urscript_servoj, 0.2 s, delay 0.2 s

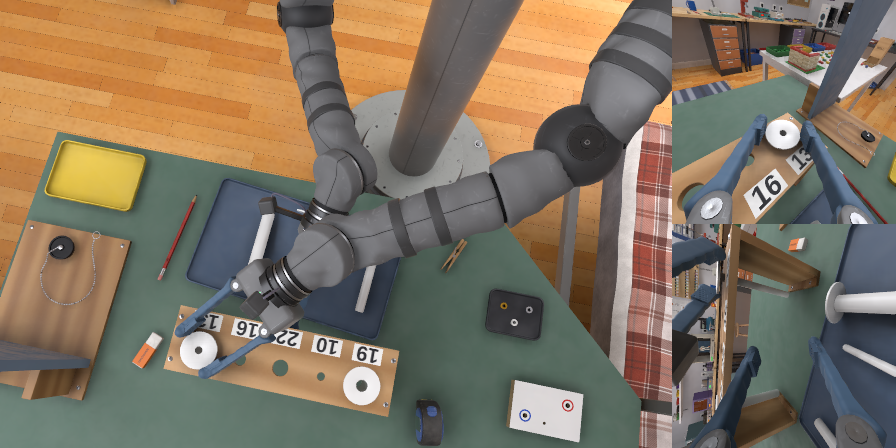R joints 0 10 -19 110 -10 -70 -51, 579 -237 86, 83 -24 -51, -56 -26 -79, 76. L joints 68 -18 -100 45 14 -22 -100, 665 -343 182, 63 -67 -39, -73 -68 -1, 53. Camera 647 -154 979, -24 -3 -97, -16 99 1
servoj([-0.0073, 0.1772, -0.3360, 1.9126, -0.1724, -1.2150, -0.8828]) # right
rq_move(98) # right
servoj([1.1860, -0.3070, -1.7487, 0.7810, 0.2456, -0.3844, -1.7478]) # left
rq_move(146) # left

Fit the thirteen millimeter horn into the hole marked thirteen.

servoj([1.1849, -0.3086, -1.7497, 0.7774, 0.2463, -0.3830, -1.7484]) # left
rq_move(119) # left
